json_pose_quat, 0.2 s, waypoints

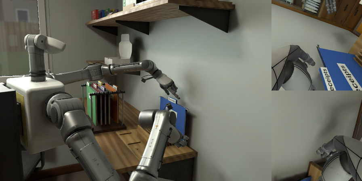R 539 -405 214, 85 49 -17, 23 -66 -71, 104, tips 9 -10 133, 25 112 135, 7 113 135, -11 113 131. L 800 -159 289, 54 -20 -82, 28 96 -5, 70, tips 9 8 134, 16 -110 135, 7 -47 80, -11 -43 71. Base. Camera -285 -1010 619, 66 72 -22, 74 -67 2
{"right": {"position": [0.539, -0.405, 0.214], "rotation": [0.397, -0.758, 0.112, -0.505], "gripper": 0.104, "thumb": [0.009, -0.010, 0.133], "index": [0.025, 0.112, 0.135], "middle": [0.007, 0.113, 0.135], "ring": [-0.011, 0.113, 0.131]}, "left": {"position": [0.800, -0.159, 0.289], "rotation": [0.296, 0.128, 0.944, -0.066], "gripper": 0.070, "thumb": [0.009, 0.008, 0.134], "index": [0.016, -0.110, 0.135], "middle": [0.007, -0.047, 0.080], "ring": [-0.011, -0.043, 0.071]}, "base": [0.000, 0.000, 0.000]}

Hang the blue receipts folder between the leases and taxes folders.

{"right": {"position": [0.539, -0.404, 0.214]}, "left": {"position": [0.801, -0.159, 0.270], "rotation": [0.294, 0.128, 0.945, -0.066], "gripper": 0.064, "thumb": [0.010, 0.003, 0.134], "index": [0.017, -0.103, 0.136]}}
